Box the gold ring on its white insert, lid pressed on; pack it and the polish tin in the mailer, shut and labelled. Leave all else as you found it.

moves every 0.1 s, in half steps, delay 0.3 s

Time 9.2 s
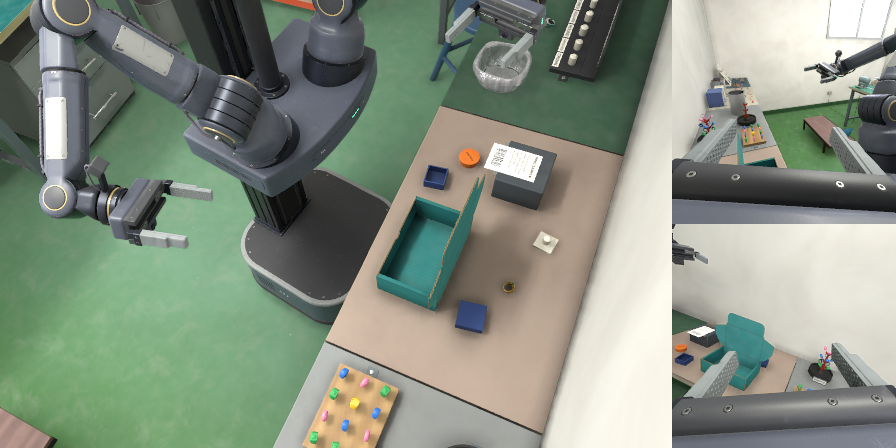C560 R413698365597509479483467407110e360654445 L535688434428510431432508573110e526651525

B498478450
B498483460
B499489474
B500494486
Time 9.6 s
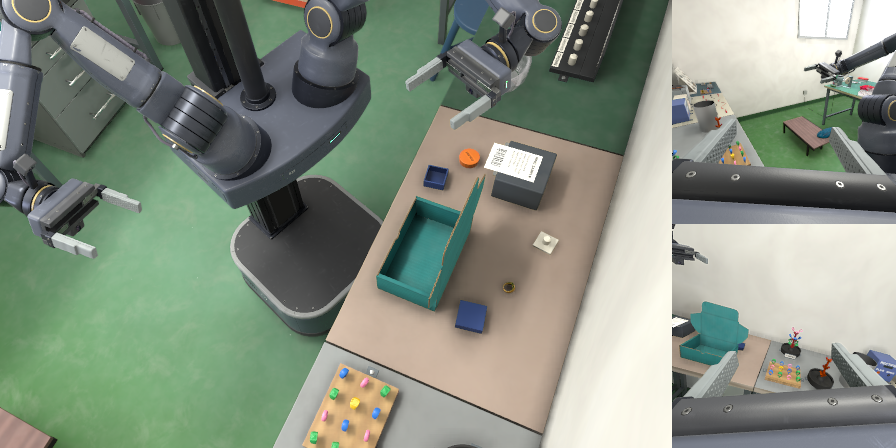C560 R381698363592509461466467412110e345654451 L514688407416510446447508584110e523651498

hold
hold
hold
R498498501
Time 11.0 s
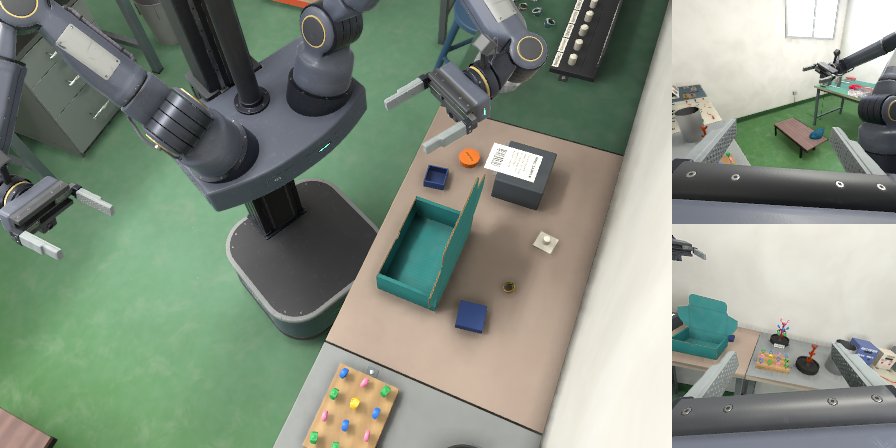C560 R375698361589514457463467413110e343652452 L508688402414510450451508587110e521651492

R556514449510504525500e538470461
R567520444511504528500e544468454
R576526442511504528500e548470447
R586534443509504529500e553474442
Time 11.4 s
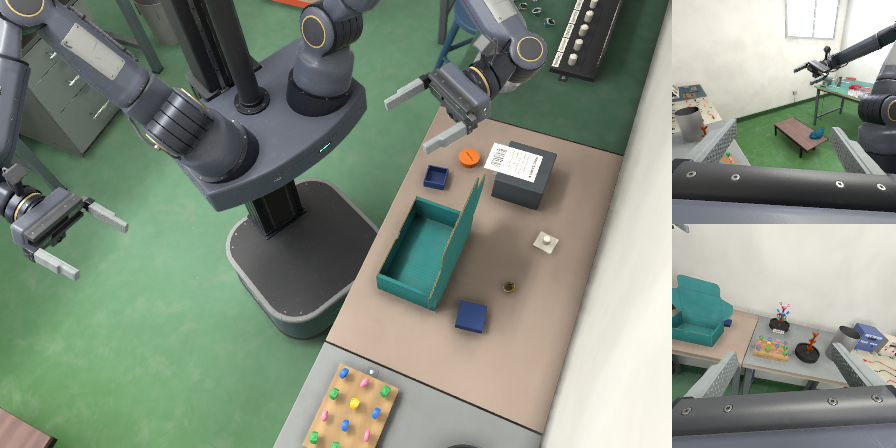C560 R386701350585531457467467411110e350647444 L508688402414510450451508587110e521651492

R594542445509504529500e557476437
R603552449507504527500e558482431
R612560454507504527500e564488426
R617570466506504524500
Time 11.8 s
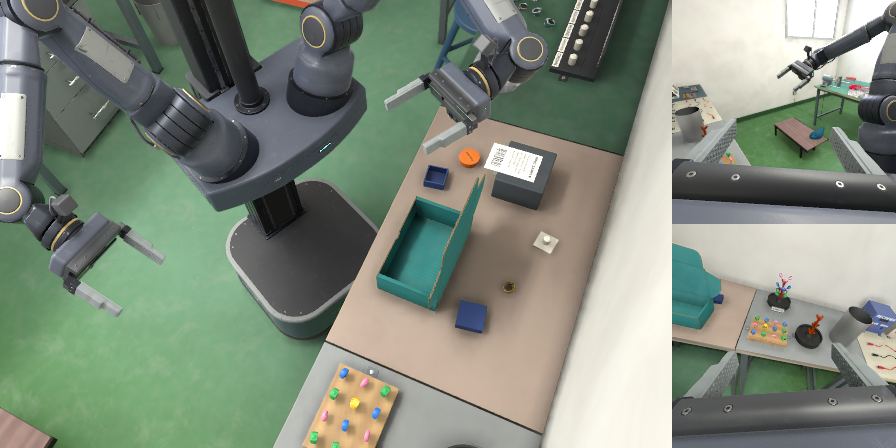C560 R405708337574552458472468410110e361641431 L508688401414510450451508587110e521651492

R625578476504504522500
R629584490505504518500e568510417
R631590505506502514500e565520414
R629594521508502508500e563530414
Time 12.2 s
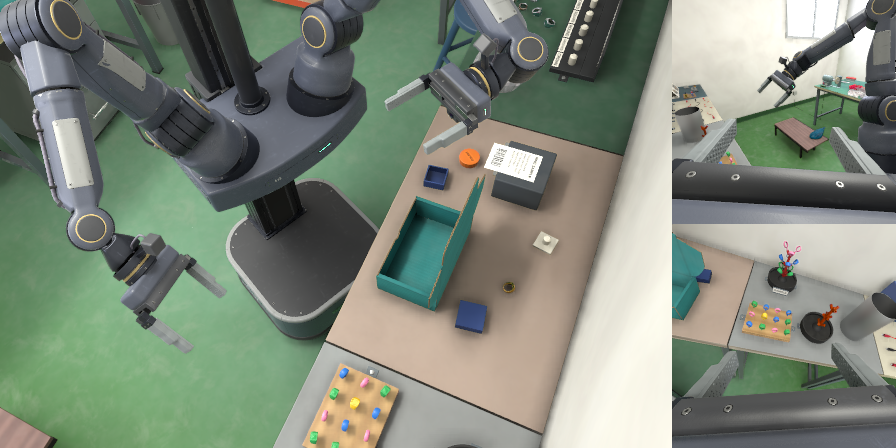C560 R431724329562567460476467409110e376639414 L508688401414510450451508587110e521651492

R625590534507504504500e562536419
R619588549508504502500e559544421
R608580559509506498500
R606574568510506494500
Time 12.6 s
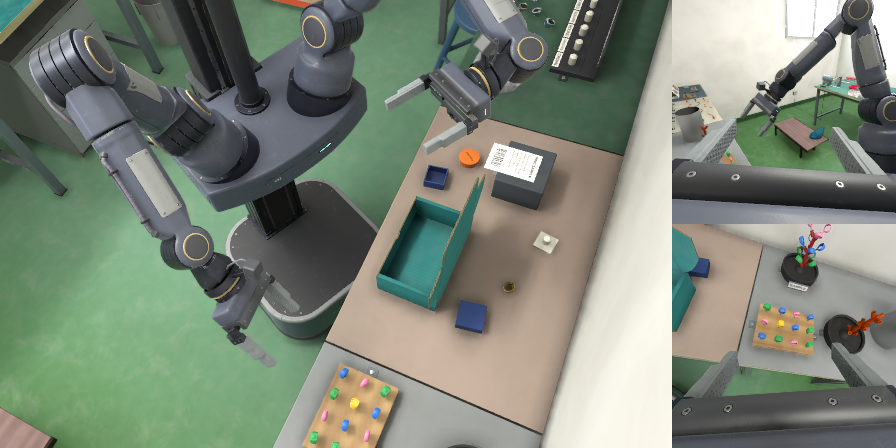C560 R460745332556574463477471407110e391645395 L508688402414510450451508587110e521651492

R594564572512508493500
R582552572512508493500
R572540572513508491500
R563532571513508491500e533556457
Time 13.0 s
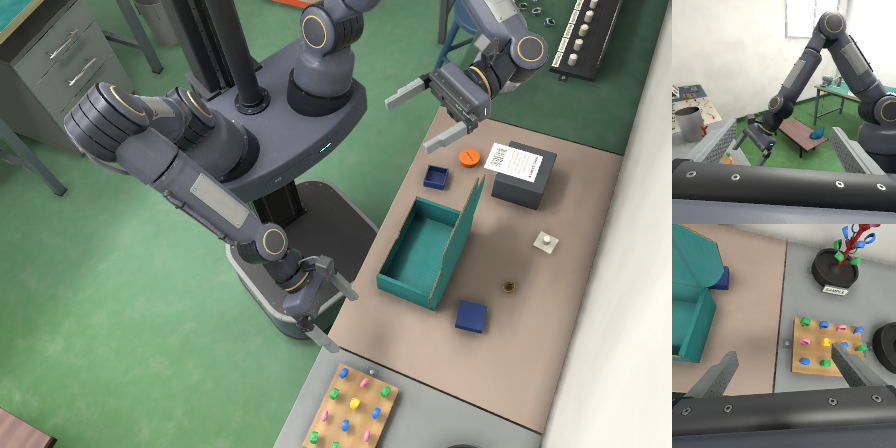C560 R483762346556576466471479406110e401657380 L508688402414510450451508587110e521650492

R553524564513510491500e525556461
R541516555511510491500e521550468
R532510548510508492500e518544474
R527508538508506494500e514536479
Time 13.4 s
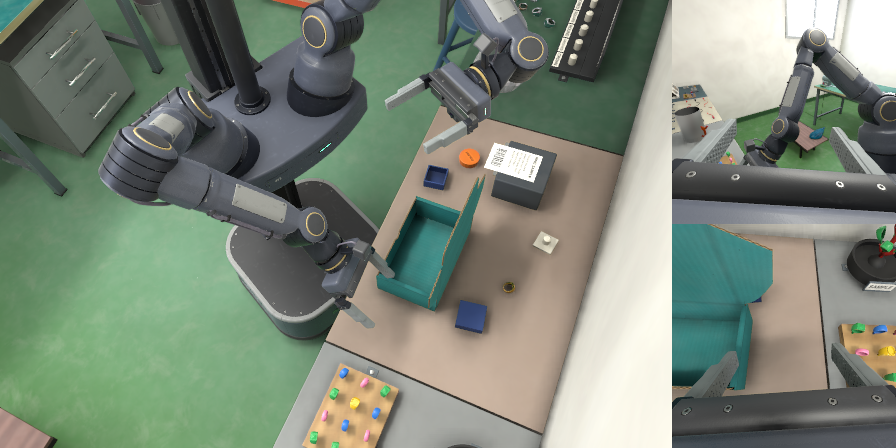C560 R497769361558576469464490407110e409669371 L508688402414510450451508587110e521650492

R519506530508506494500e512530485
R513502522505504495500e507520489
R505498512e504512495
hold
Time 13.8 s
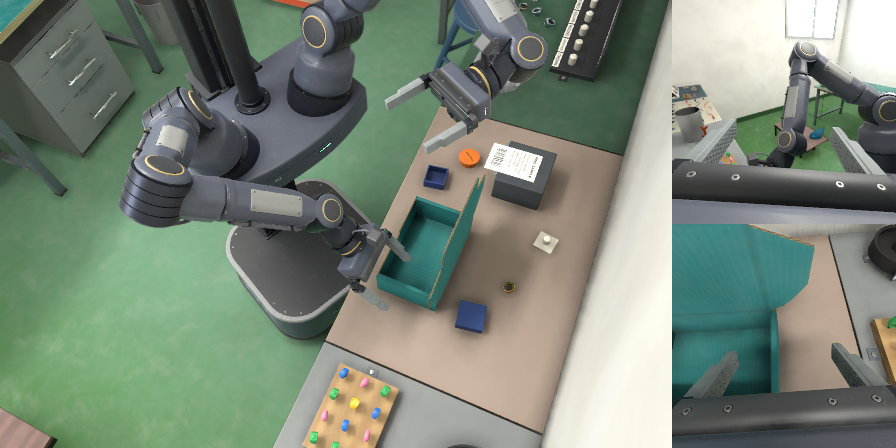C560 R504772369560575471458499409110e412677366 L508688402414510450451508587110e521650492

hold
hold
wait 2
R498498501
hold
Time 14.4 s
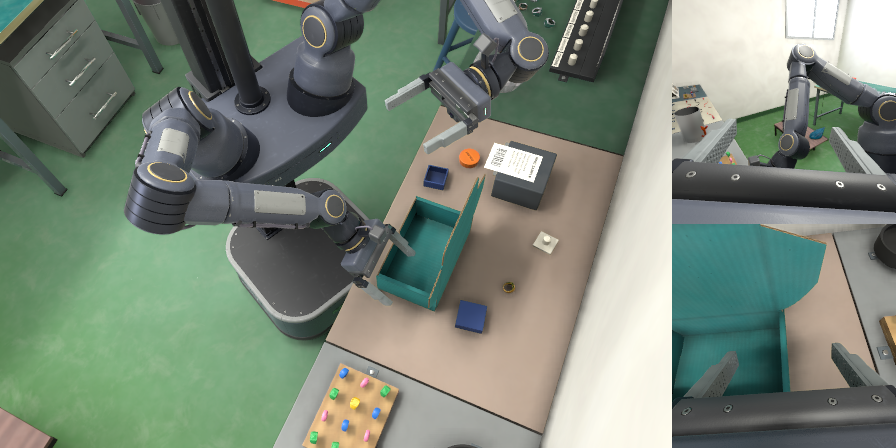C560 R504771371560574471458500409110e412678365 L508688402414509450451508587110e521650492

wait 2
R498498501500502500460
R498498501500502500460
R499498502500500500460
hold
R498498501500500500460
R498498501500500500460
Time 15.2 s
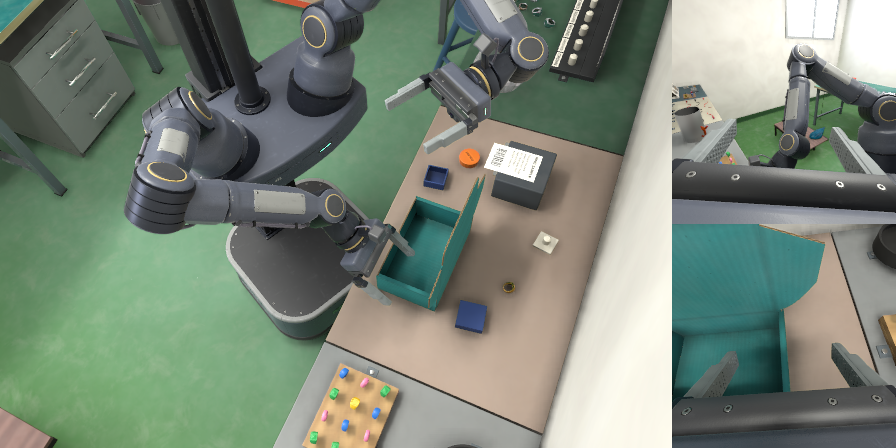C560 R504771371560574471457500410109e412678365 L508688402414509450451508587110e521650492

R499500502500500500460
R499500502500500500469
hold
hold
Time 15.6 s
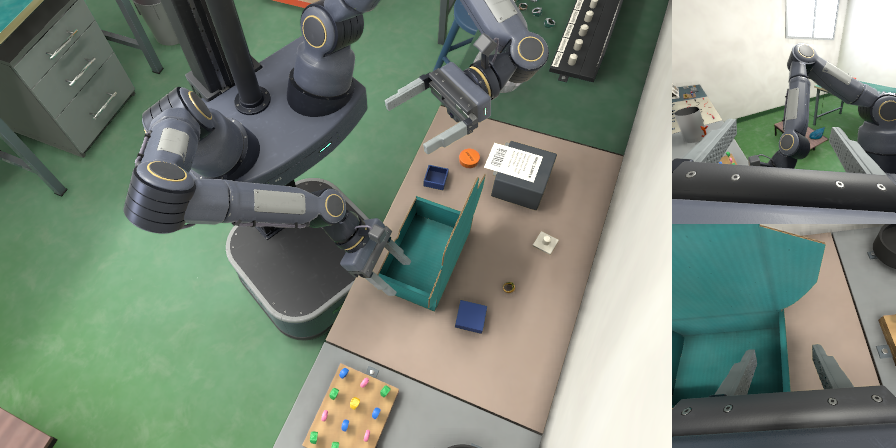C560 R504771371560575471457500410051e413678366 L508688402414509450451508587110e521650492

R497510503
R494532507501502498500
R494548507
R497546503
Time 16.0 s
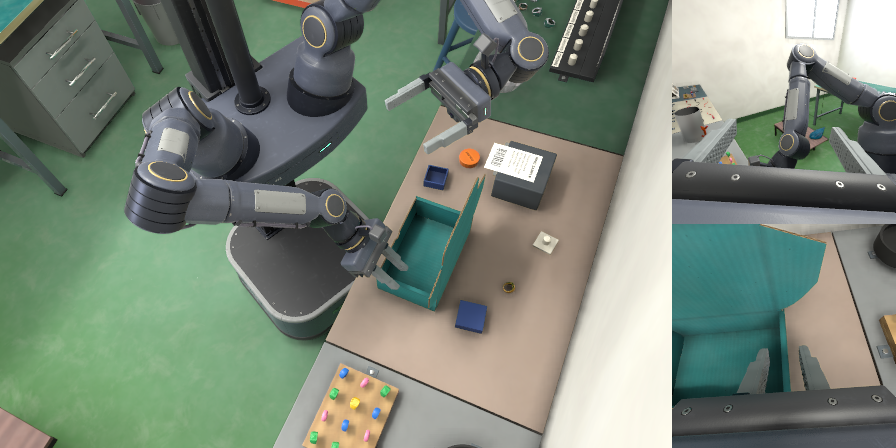C560 R504772371560575471457500410034e413679365 L508688402414509450451508587110e521650492

R498532501
R498516501
hold
hold
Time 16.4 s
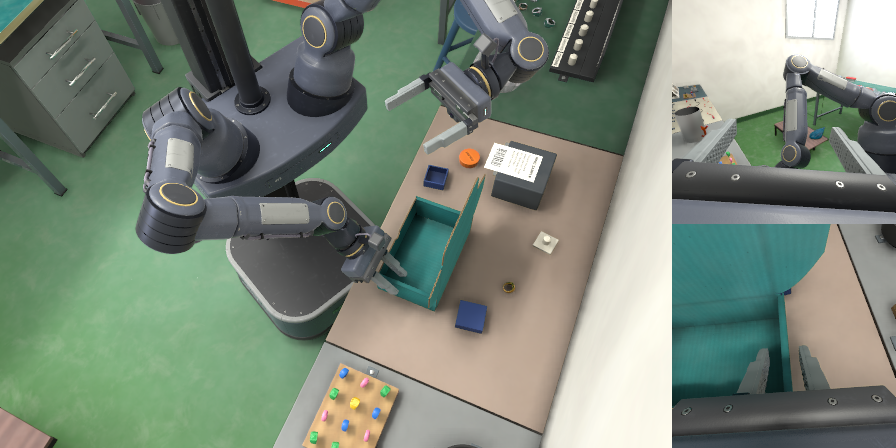C560 R504782372560574471456500410034e414688361 L508688402414510450451508587110e521650492

R498498501500500500474
hold
hold
hold
hold
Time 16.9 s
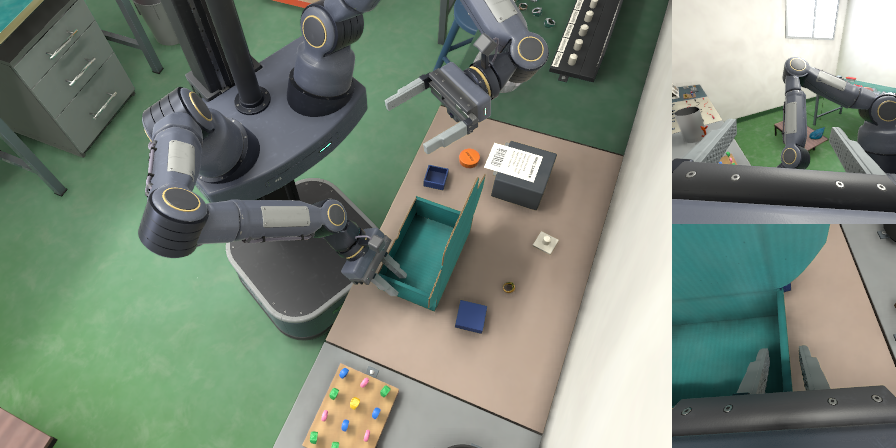C560 R504782372560574471456500410032e415689361 L508688402414509450451508587110e521650492

R500498500500500500497
R492498490
R478498473
R467498462
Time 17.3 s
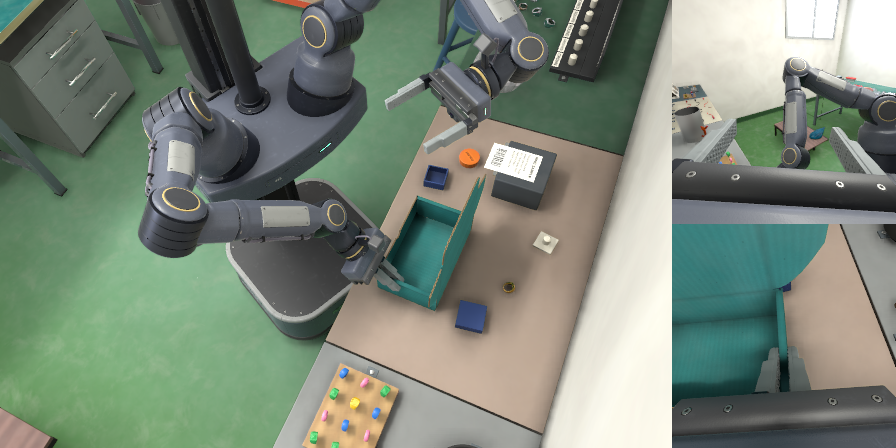C560 R504782372560574471456500410009e415689361 L508688402414509450451508587110e521650492

R464498457
R465498455
R466498457
R466498457
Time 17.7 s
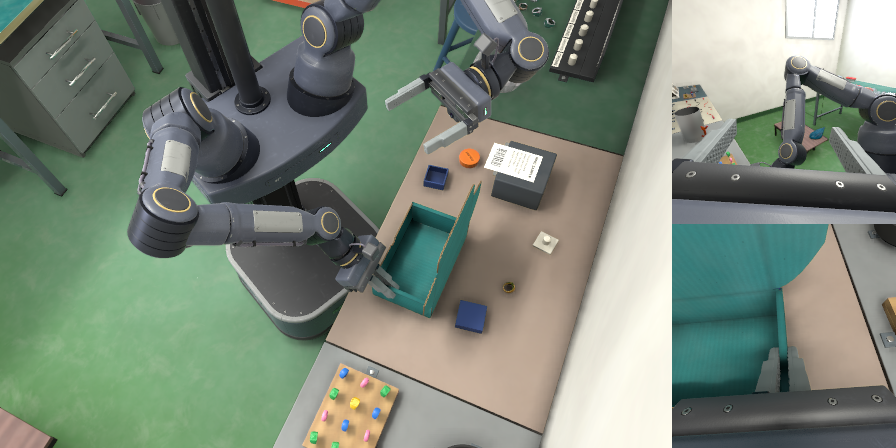C560 R499782365560574471456500410009e407687360 L508688402414509450451508587110e521650492

R466498457
R472498465
hold
R497498497
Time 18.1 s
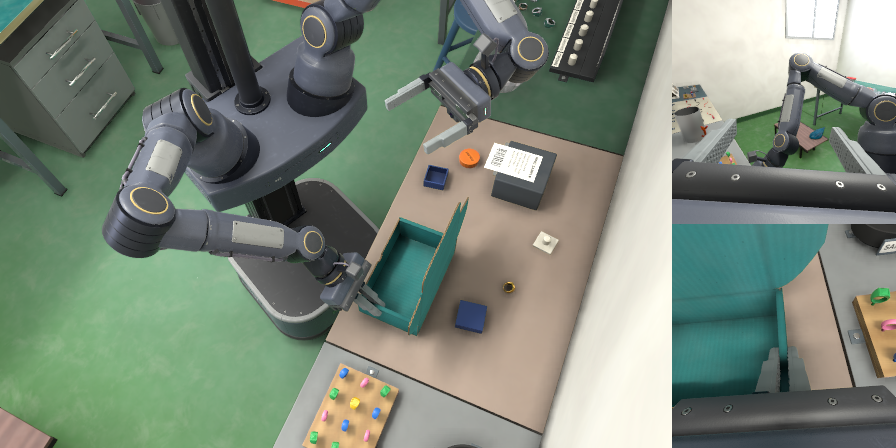C560 R491782355560574471456500410009e399685360 L508688402414509450451508587110e521650492

hold
hold
R499498502498500499517 L518526495509488496460
R499492502 L539554486519476493460
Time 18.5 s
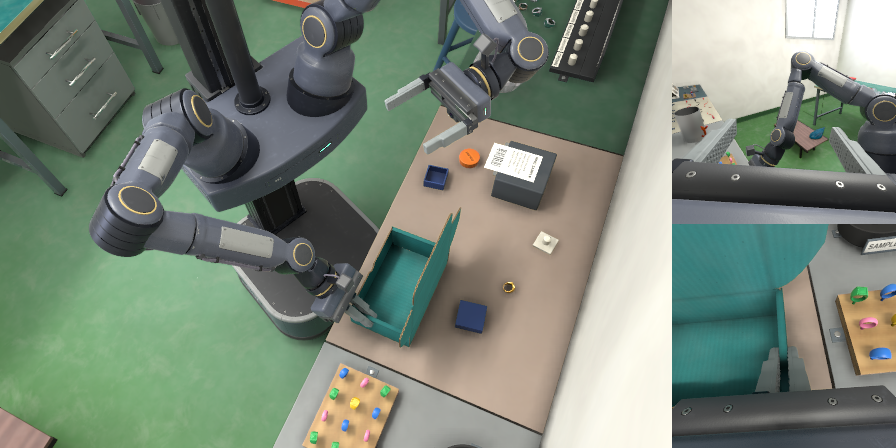C560 R489782352560574471456500410009e397685360 L508688402414510450451508587110e521650492

R499464502500500500500 L550566483523470492460
R499436502500500500497 L550566485523470492460
R489444503500500500489 L549568487523472492460
R474466505 L551572487523472492464
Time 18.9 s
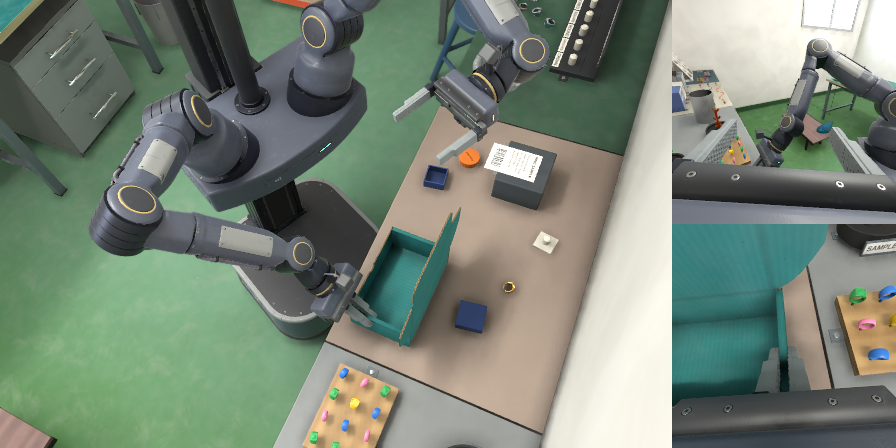C560 R489779352560574471456500410019e397681362 L515698398423519440439501579094e521651492

R449484505 L552574485524470490500
R427494509 L552576485524470490500
R414500510 L550578485524470490500
R419500509 L552580485523470492500
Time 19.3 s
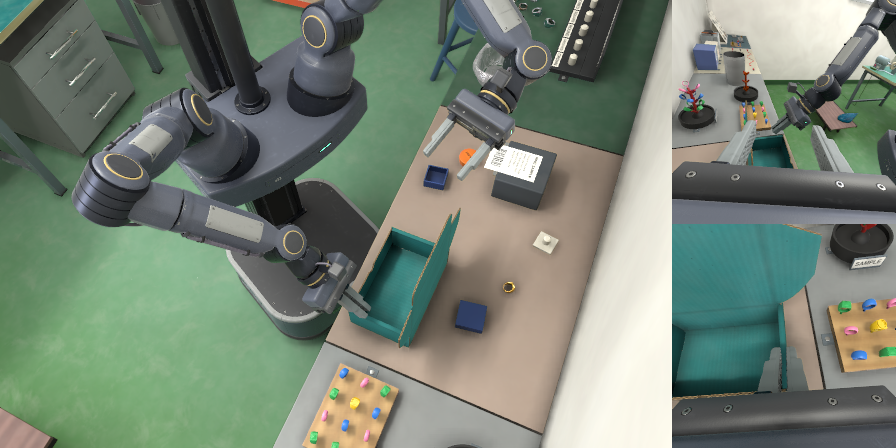C560 R483771353560574471456500410005e392672367 L527714395439535429423493563050e522652490

R451498505 L552580485523470492500
L552580485524470490500
R499500502 L550582483525472490500
L548580484523472492500
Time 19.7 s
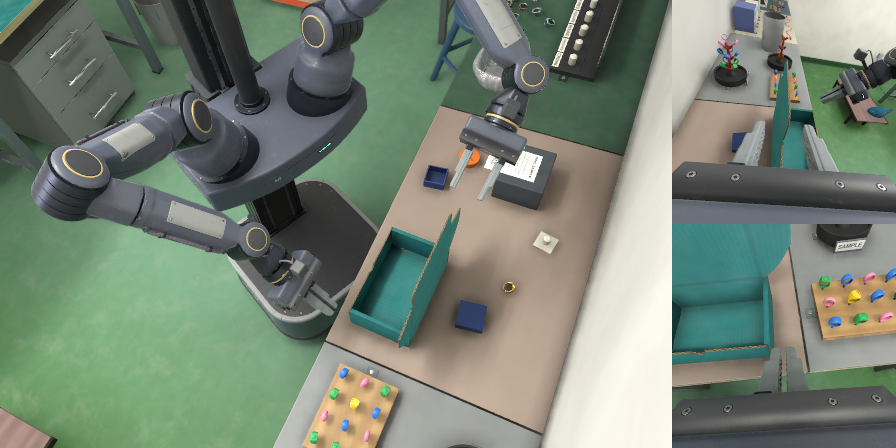C560 R468770354560574471456500410005e378671369 L538732392458551425410488543044e524654485

L542580483523470492500
L540578482523470492500
L539576480523470492500
L535574478523470492500
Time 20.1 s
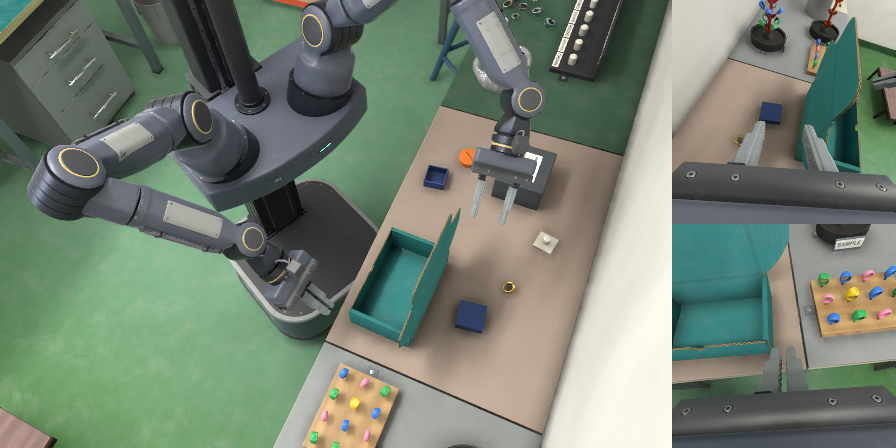C560 R468771354560574471456500410005e378671369 L549750387477567429403488520044e525659475

L531574477524470490500
L529576477523470492500
L525572476523470492500
L521564477521474491500
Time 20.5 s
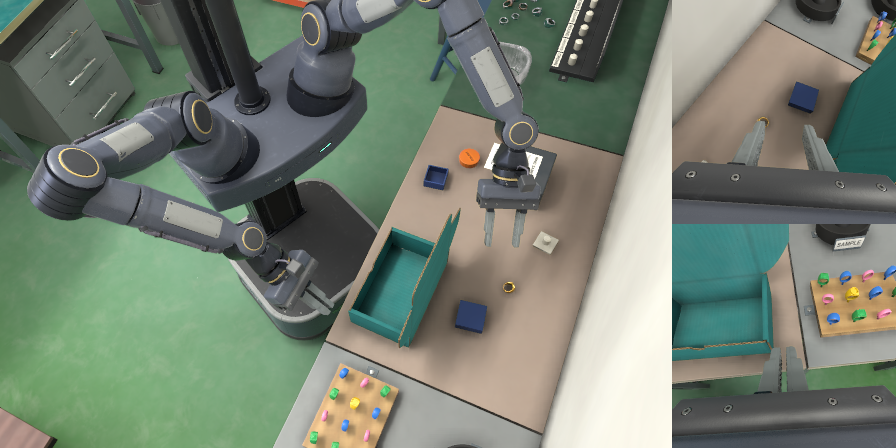C560 R468771354560574471456500410005e378671369 L558769382499581441400494493044e523665461

L511536484512484495500
L503512497
hold
L499498504500500500500
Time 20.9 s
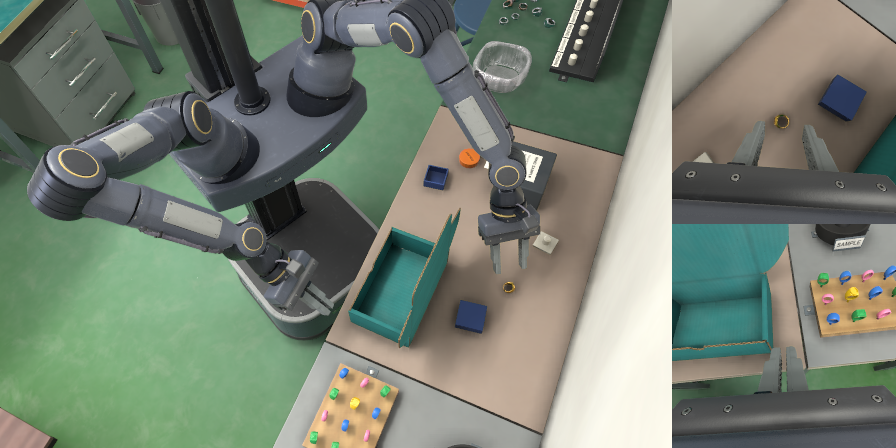C560 R468771354560574471456500410005e378671369 L562781377511587452403500477044e515674444

hold
hold
hold
hold
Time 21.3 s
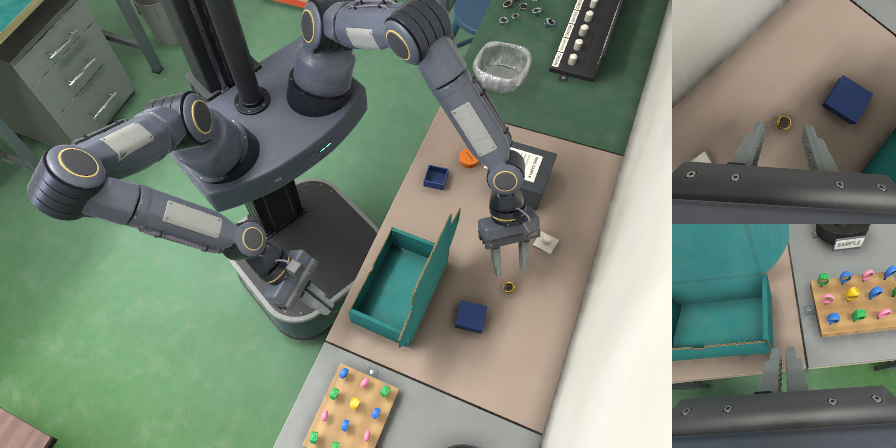C560 R468771354560574471456500410005e378671369 L562781377511587452403500477044e514674444

L499498504
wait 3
L500524494500506500500
L500550485500510500500
L500552485
L501538488500502500500
L501530490
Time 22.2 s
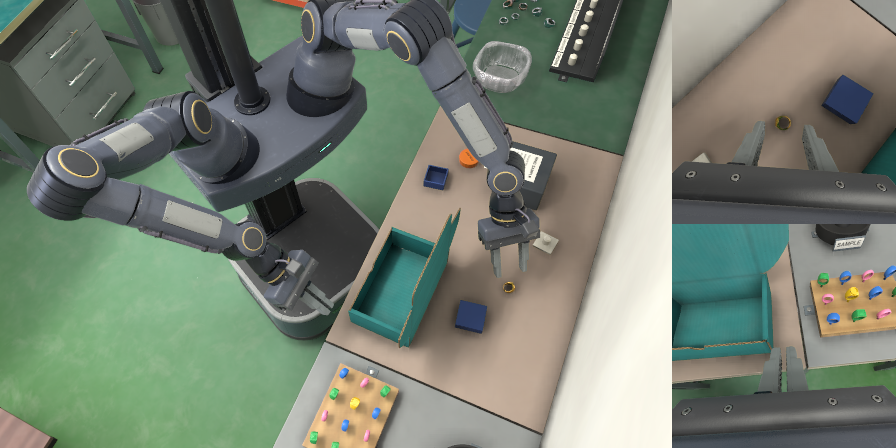C560 R468771354560574471456500410005e378671369 L562784376510587452402500480044e517679442

L502526492
L501514496498500499500
L500504500
hold
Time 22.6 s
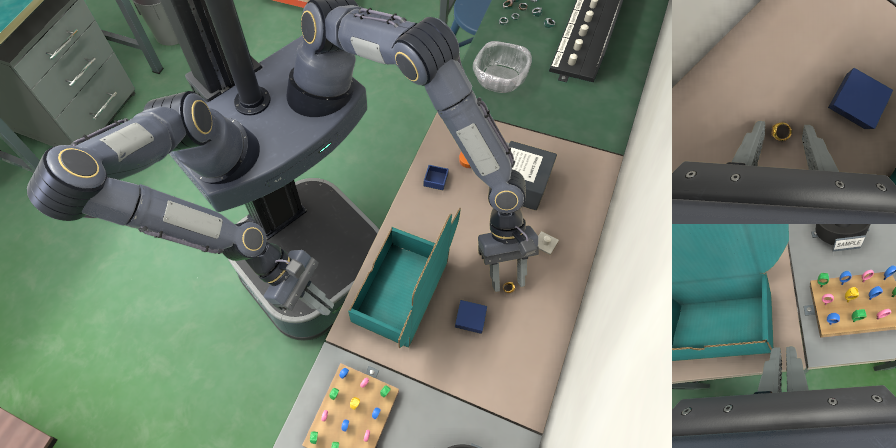C560 R468771354560574471456500410005e378671369 L562793373509588452402500482044e519686440

L499502502500500500478
hold
hold
hold
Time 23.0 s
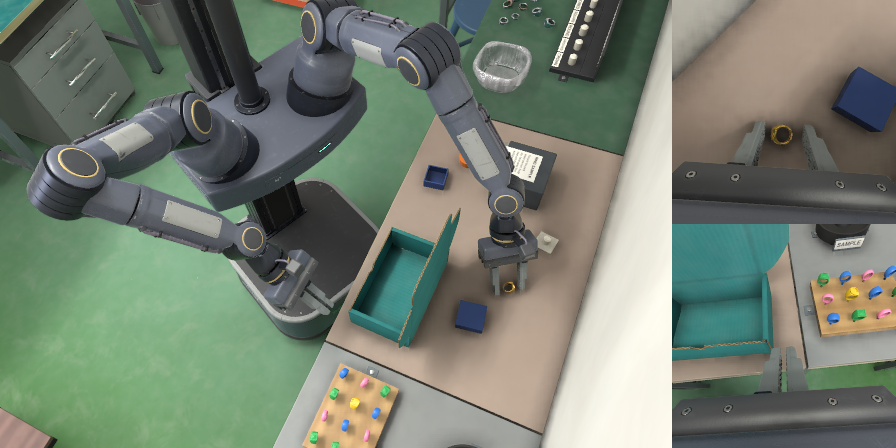C560 R468771354560574471456500410005e378671369 L562794373509587452402500482044e519686440

hold
hold
L498500501
L498484501
L498468501500500500496
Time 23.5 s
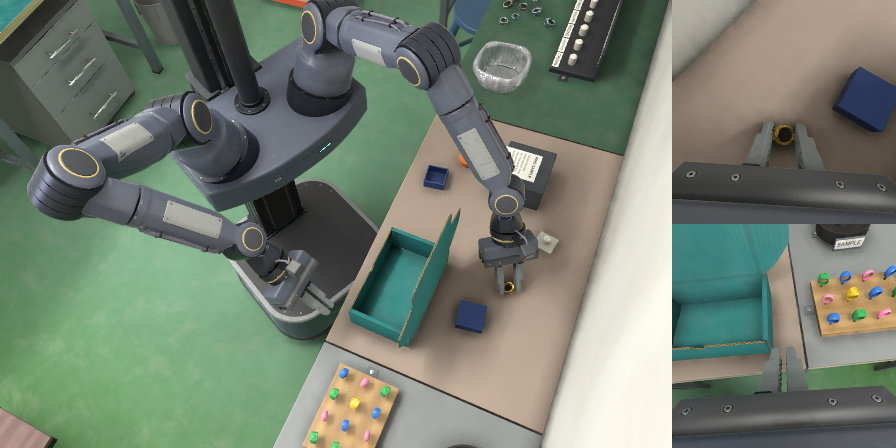C560 R468771354560574471456500410005e378671369 L563794373509587452402500482024e519686440

L499458502
L499460502
L499476502
hold
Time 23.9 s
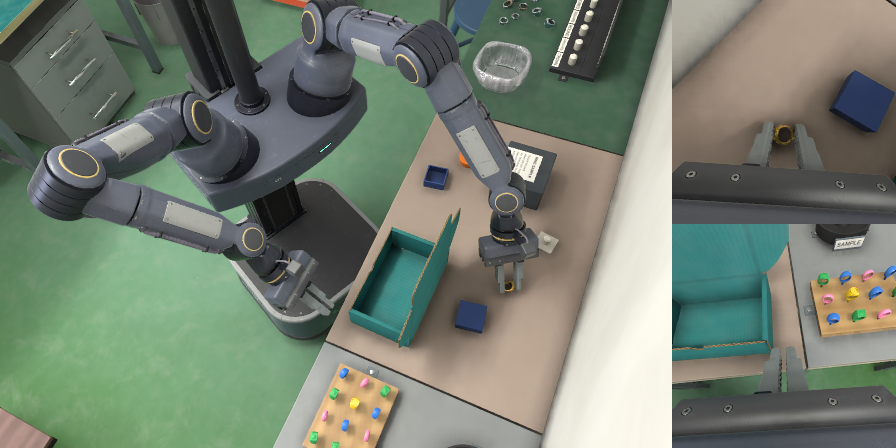C560 R468771354560574471456500410005e378671369 L562790373509587452402500482024e517682440

hold
L508496538500516500500
L515496575500530500500
L517494588499534502500
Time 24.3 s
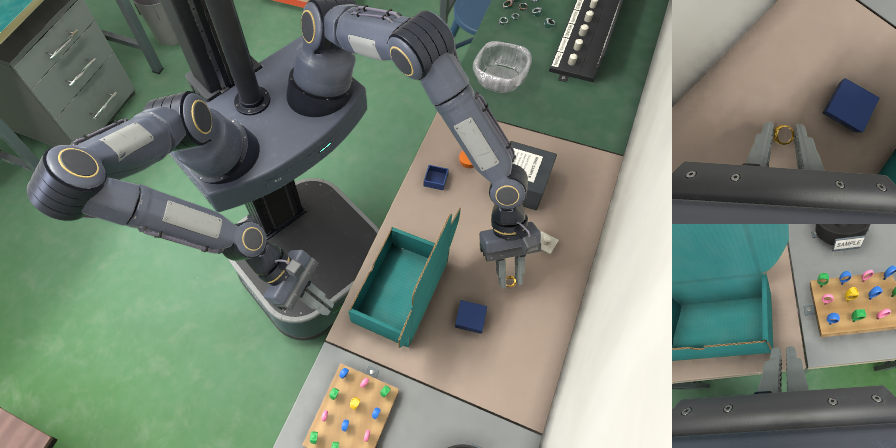C560 R468771354560574471456500410005e378671369 L562786373509587452402500482024e516681441

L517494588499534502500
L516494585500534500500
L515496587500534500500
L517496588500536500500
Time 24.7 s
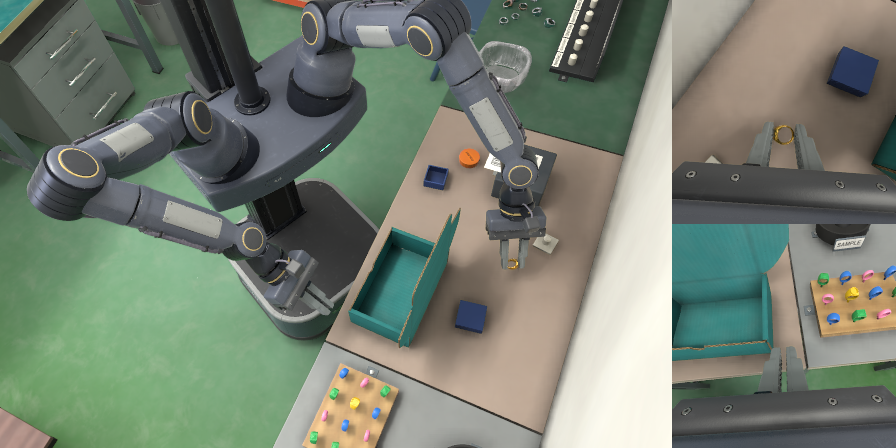C560 R468771354560574471456500410005e378671369 L566785390497587451400500505024e528677454

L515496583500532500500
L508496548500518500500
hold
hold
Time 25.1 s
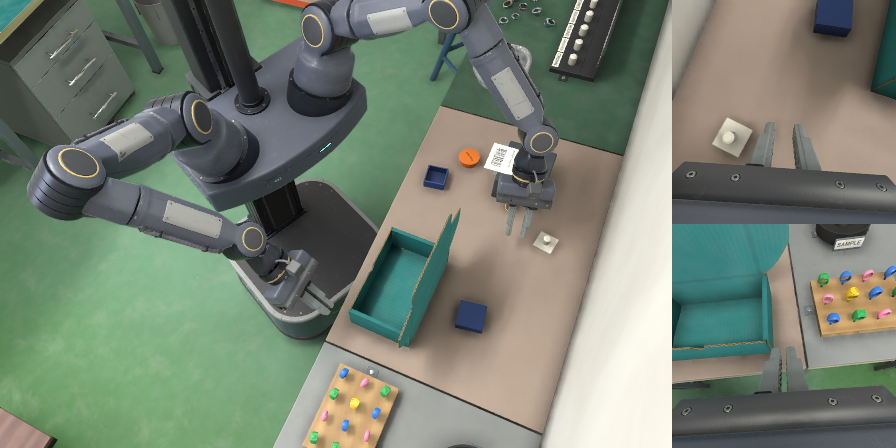C560 R468771354560574471456500410005e378671369 L569784406487587453404500528020e535675466

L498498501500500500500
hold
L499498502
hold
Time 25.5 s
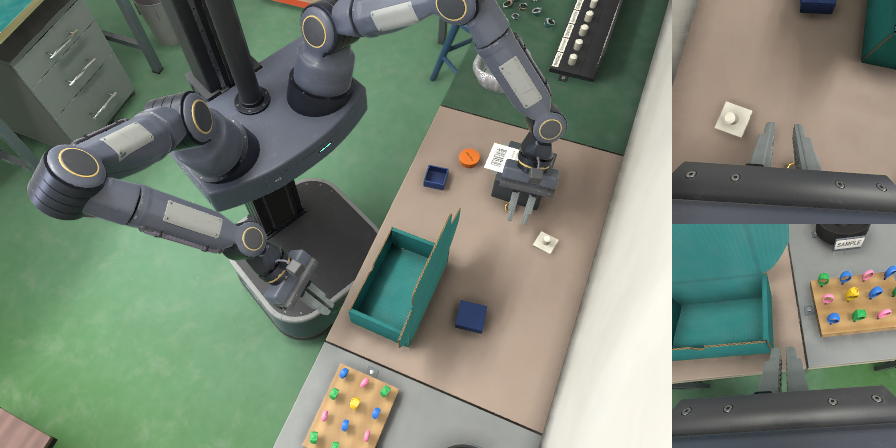C560 R468771354560574471456500410005e378671369 L570784410484587454406500533020e535675468

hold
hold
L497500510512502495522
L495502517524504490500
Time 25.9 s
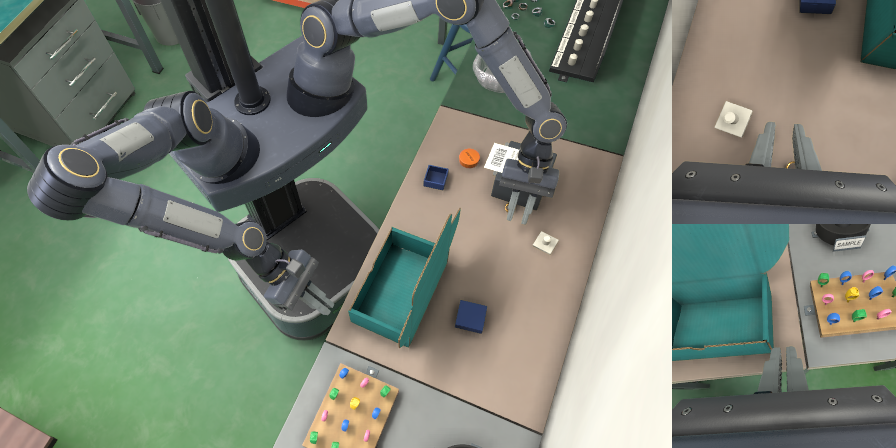C560 R468771354560574471456500410005e378671369 L570784410484587454406500533020e535675468

L495502519528504489500
L496502522530504488500
L496502522530504488500
L496502524530504488500
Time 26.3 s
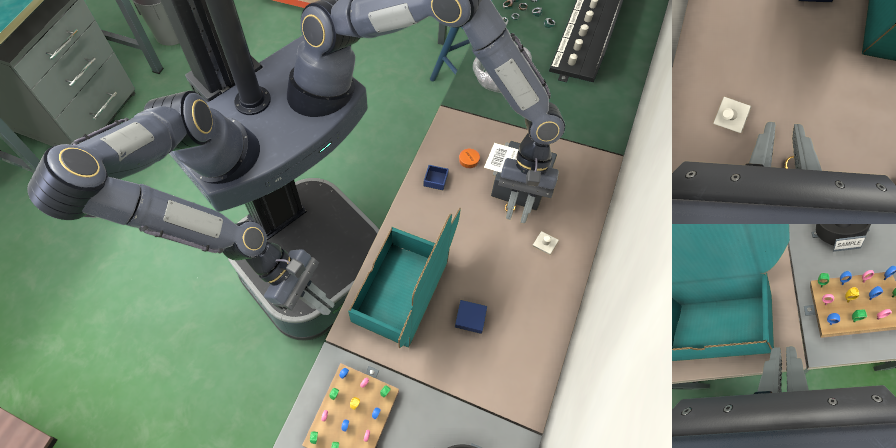C560 R468771354560574471456500410005e378671369 L569785412487593464406501535020e530673461

L496502522530504488500
L496500522528504489500
L496500522528504489500
L496500522528504489500
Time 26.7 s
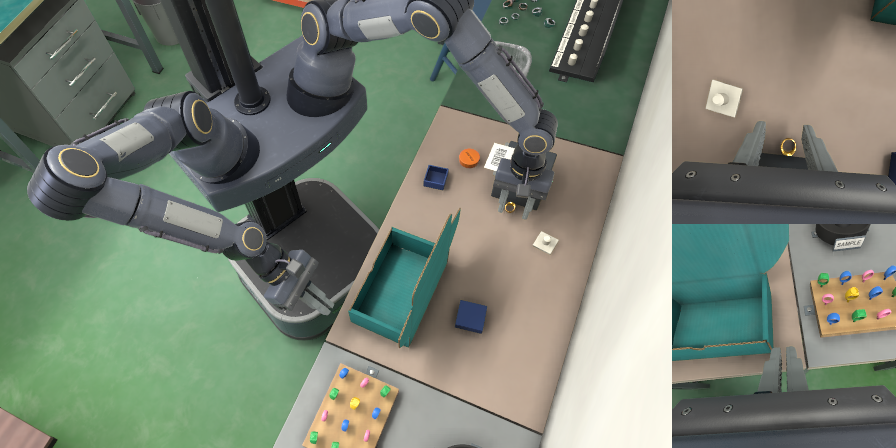C560 R468771354560574471456500410005e378671369 L569785417495599487408501538042e521673451

L496498514519504493500
hold
hold
hold
